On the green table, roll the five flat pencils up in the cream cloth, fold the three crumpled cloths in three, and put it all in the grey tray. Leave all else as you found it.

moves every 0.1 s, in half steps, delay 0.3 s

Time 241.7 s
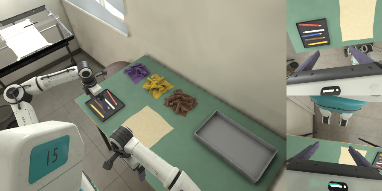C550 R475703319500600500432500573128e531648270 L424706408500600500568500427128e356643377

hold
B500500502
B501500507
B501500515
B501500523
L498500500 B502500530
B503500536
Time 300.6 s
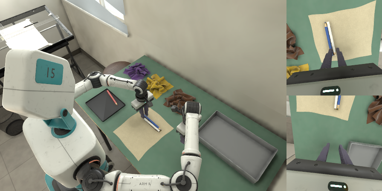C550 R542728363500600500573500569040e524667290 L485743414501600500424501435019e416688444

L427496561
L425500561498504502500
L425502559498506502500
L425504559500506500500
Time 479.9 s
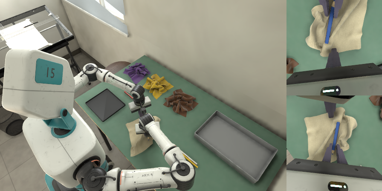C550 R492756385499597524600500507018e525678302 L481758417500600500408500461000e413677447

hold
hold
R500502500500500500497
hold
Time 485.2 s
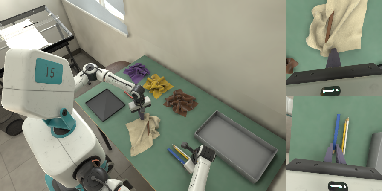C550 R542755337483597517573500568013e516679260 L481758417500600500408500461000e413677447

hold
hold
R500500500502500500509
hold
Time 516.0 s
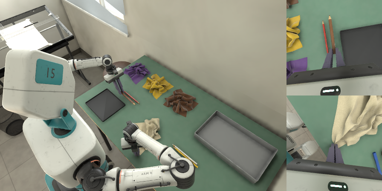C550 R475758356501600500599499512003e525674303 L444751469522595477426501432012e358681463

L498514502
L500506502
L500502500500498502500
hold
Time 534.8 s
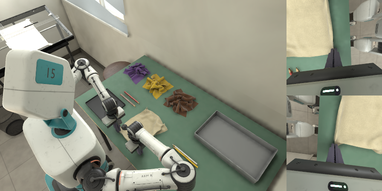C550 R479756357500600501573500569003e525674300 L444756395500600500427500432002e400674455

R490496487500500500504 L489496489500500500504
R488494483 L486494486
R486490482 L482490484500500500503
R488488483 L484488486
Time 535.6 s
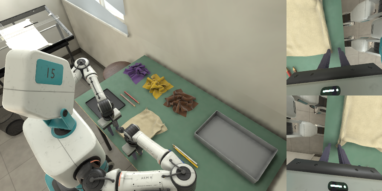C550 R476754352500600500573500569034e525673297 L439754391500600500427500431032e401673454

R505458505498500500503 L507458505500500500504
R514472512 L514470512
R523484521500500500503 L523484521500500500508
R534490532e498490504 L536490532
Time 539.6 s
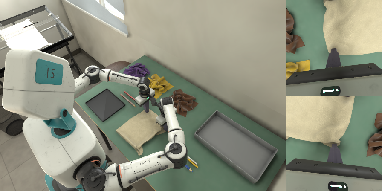C550 R519758395500600500573500569000e522677321 L489758431500600500427500432000e416680445

R521502504 L500502514
R523502503 L498502514
R523502503 L498502514e500492502
R521502504 L500502514
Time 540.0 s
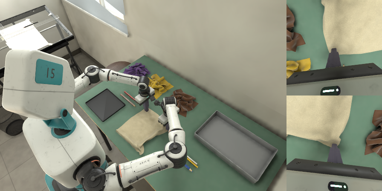C550 R523758396500600500573500569000e521678322 L489758434500600500427500432000e415680445

R520502502 L502502514
R518502502 L501502512
R516502502 L499502510
R510502503 L499502506
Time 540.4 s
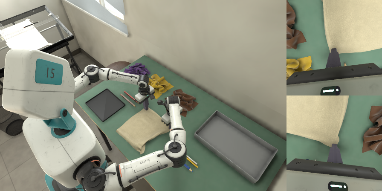C550 R527758396500600500573500569000e521678322 L488758436500600500427500432000e415679446

R506502501 L500502504
R504502502
hold
hold
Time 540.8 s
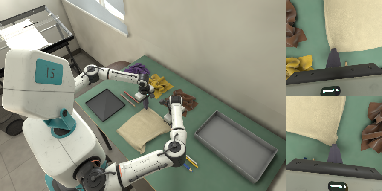C550 R530758397500600500573500569000e521678323 L488758438500600500427500432000e414679446

hold
R500492500
R498482498
R496472498
R491470495
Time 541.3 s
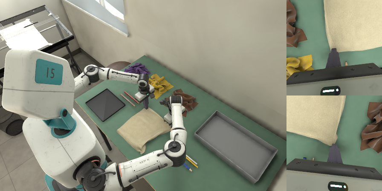C550 R530758397500600500573500569000e521678323 L488758438500600500427500432000e414679446

R480474486
R467478476
R451480462e509478461
R435482447
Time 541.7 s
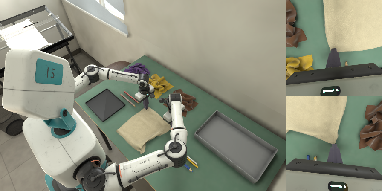C550 R529752395500600500573500569000e521676322 L488758438500600500427500432000e414679446

R424484439
R422488435
R424492439
R431494444
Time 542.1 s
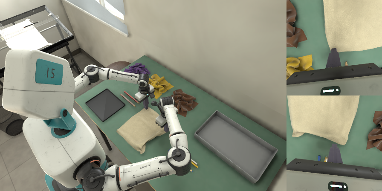C550 R517748386501600500573499569000e523672313 L488758438500600500427500432000e414679446

R438500449
R444506452
R446510454e500496482
R446512456
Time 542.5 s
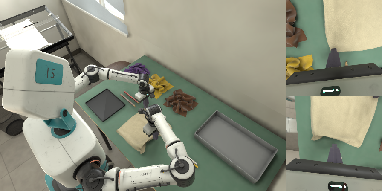C550 R501746373501600501573499569000e525670303 L488758438500600500427500432000e414679446

R451516460
R458518465
R469518474
R480520482
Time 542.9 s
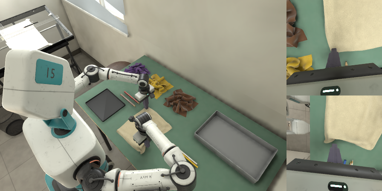C550 R489748363501600500573499569000e525670298 L488758438500600500427500432000e414679446

R489526489
R496530497
R498528498
R500524498
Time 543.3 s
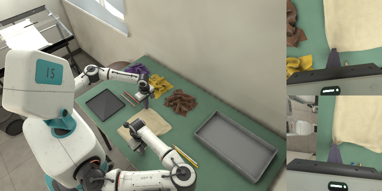C550 R483752358500600500573500569000e525672297 L488758438500600500427500432000e414679446

R500514498
R498504496
R497502492
R497502490
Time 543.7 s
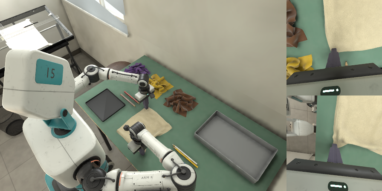C550 R482758357500600500573500569000e525675298 L488758438500600500427500432000e414679446

R498502486
R498502484
R498502482
R496502480
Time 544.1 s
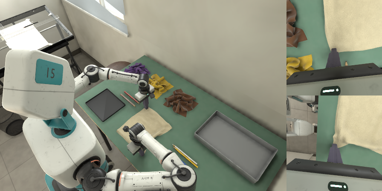C550 R481758356500600500573500569000e525675297 L488758438500600500427500432000e414679446

R496502480
R498502482
R498502482
R498502484
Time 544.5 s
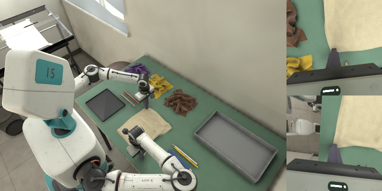C550 R481758352500600500573499569000e525676293 L488758438500600500427500432000e414679446

R499502488
Re500494498
R500502496
hold
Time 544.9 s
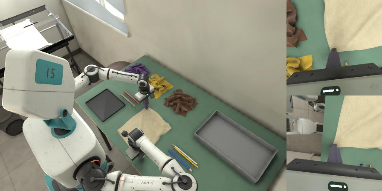C550 R480758349500600500573500569000e525676290 L488758438500600500427500432000e414679446

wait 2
R502492500 L500490502
R502480500500500500510 L498478502500500500510
R502472502500500500507 L498472500500500500507
R504472502500500500511 L496472500500500500509
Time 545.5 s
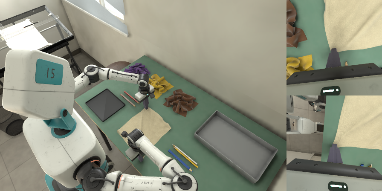C550 R480758348500600500573500569000e525675290 L488758438500600500427500432000e414679446

R512478501 L492480503
R524486501500500500519 L485490508500500500510
R541492503 L475494513
R555494504500500500511 L468496518500500500504
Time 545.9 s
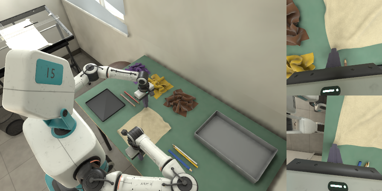C550 R481753348500600500573500569002e525673288 L488752439500600500427500432001e413677447

R569494502 L460496523
R579492503500500500513 L455496526500500500504
R587492502 L451496528e456488523
R593494503500500498512e494494481 L449498528498500502503
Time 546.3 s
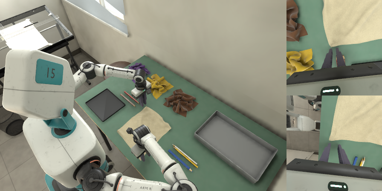C550 R489750349500600500573500569031e524672282 L483751441501600500427501432015e408676450

R595496503 L447498528
R593496503500500498510 L447498528500500500503
R587498500 L451500526
R583498502500500498507 L455498526
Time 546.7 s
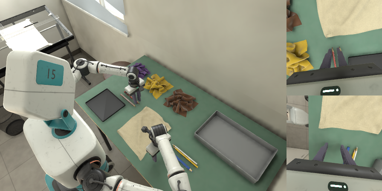C550 R508749349499600500573500569056e522673275 L472750447500600500427500432022e398674456

R571498502 L460498523
R559498501500500498503 L468500520500500502503
R542498501 L477500513
R526500501 L485500508
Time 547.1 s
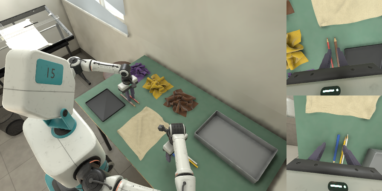C550 R526748349500600500573500569074e522673275 L462749453501600500427501432025e386673460

R512500501
L498500500
hold
hold
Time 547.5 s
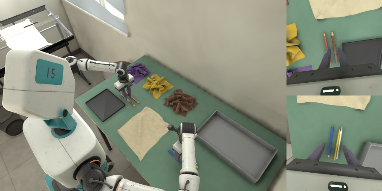C550 R538748350500600500573500569076e522673276 L456749457500600500427500432028e381674461

R500506500 L500506500
R502512500500500500497 L498510500500500500497
R502522500 L498518500
R502528502 L500522502
R502530502 L500524502
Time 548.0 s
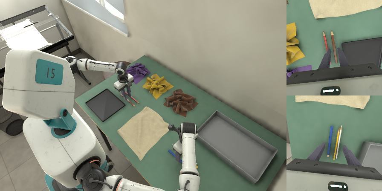C550 R538748350500600500573500569076e522673276 L455749457500600500427500432028e381674461

R502528500500500500497 L498524500
R502524500 L498520500
R502516500 L500512500
R500508500 L500506500
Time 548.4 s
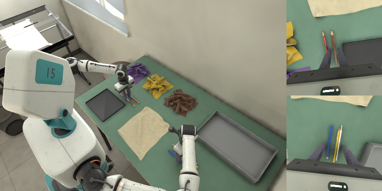C550 R539754350500600500573500569073e523675277 L455754457500600500427500432025e381676461

hold
hold
hold
R500500500500500500497 L500500500500500500497
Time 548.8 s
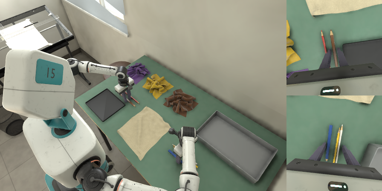C550 R539757350500600500573500569070e523676278 L455757457500600500427500432025e381677461

L500500500500500500497
R500500500500500500490
hold
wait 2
R500500500500500500492
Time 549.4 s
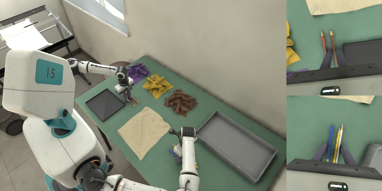C550 R539757350500600500573500569060e523676278 L455757457500600500427500432022e381677461

L500500500500500500497
hold
hold
R500500500500500500491
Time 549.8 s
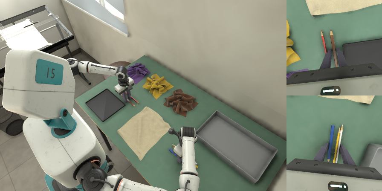C550 R539757350500600500573500569052e523676278 L455757457500600500427500432022e381677461

L500500500500500500497
hold
hold
R500500500500500500493
hold
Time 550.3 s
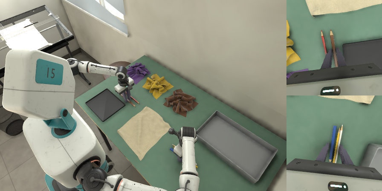C550 R539757350500600500573500569043e523676278 L455757457500600500427500432018e381677461

hold
hold
L500500500500500500497
hold
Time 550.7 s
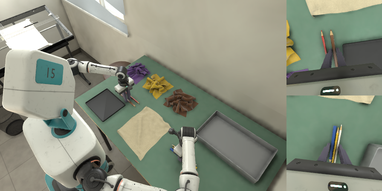C550 R539757350500600500573500569036e523676278 L455757457500600500427500432018e381677461

R500500500500500500497 L500500500500500500497
hold
hold
hold
hold
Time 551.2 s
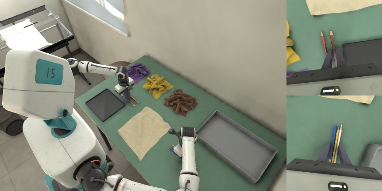C550 R539757350500600500573500569036e523676278 L455757457500600500427500432015e381677461

hold
R500500498500500500497 L500500500500500500497
hold
R500500500500500500497
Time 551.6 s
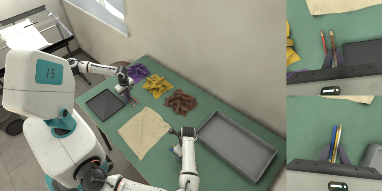C550 R539757350500600500573500569033e523676278 L455757457500600500427500432015e381677461

hold
R500500500500500500497 L500500500500500500497
hold
hold
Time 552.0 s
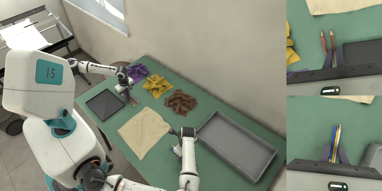C550 R539757350500600500573500569029e523676277 L455757457500600500427500432013e381677461

hold
hold
hold
hold
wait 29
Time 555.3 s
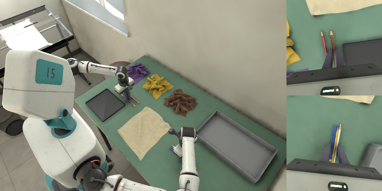C550 R539757350500600500573500569028e523676277 L455757457500600500427500432012e381677461

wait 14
R500492502
R498482504
R497474506e500486504
R497470506e501484506
R495472507e501488506
R493480509e501494506
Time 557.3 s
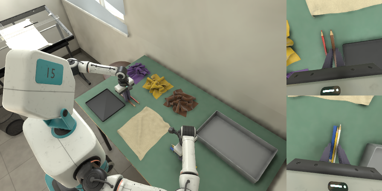C550 R539755350500600500573500569028e523676278 L455757457500600500427500432012e381677461

R488488518e501492512
R479496527
R469498540
R460500551
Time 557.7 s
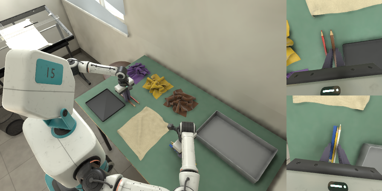C550 R537750352500600500573500569028e523673279 L455757457500600500427500432012e381677461

R449502562
R442500569
R439500576
R435500580
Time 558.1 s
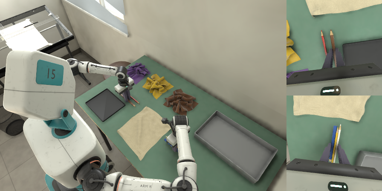C550 R530749362500600500573500569028e524672286 L455757457500600500427500432012e381678461

R431500583
R433500580e486494588
R437500576e482494583
R440500574e477500579
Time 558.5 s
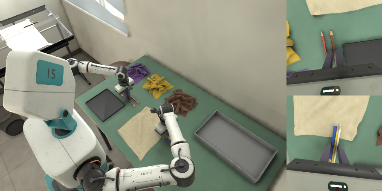C550 R515749379500600499573500569028e525672303 L455757457500600500427500432012e381678461

R447500565e476504569
R454500556e477500557
R467500542 L500496500
R477500529 L500494498
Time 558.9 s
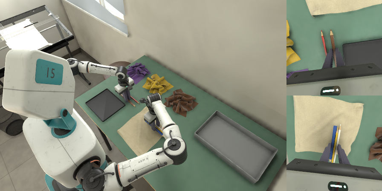C550 R502750396500600499573500569028e521671322 L455757457500600500427500432012e381677461

R486504518 L500488496
R493512511 L498484496
R495520507 L498480496
R495524505 L499478494
